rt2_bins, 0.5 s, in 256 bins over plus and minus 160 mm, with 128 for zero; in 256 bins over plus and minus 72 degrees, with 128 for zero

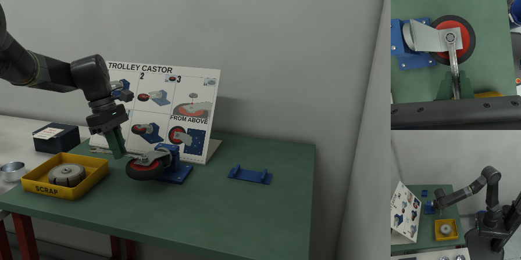R 551 82 99, 1 -31 -95, -99 -16 4, 13. Base. Camera -78 -538 518, 79 48 -38, 52 -85 0

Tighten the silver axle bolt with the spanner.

0 147 127 128 128 127 93 254 128 128 128
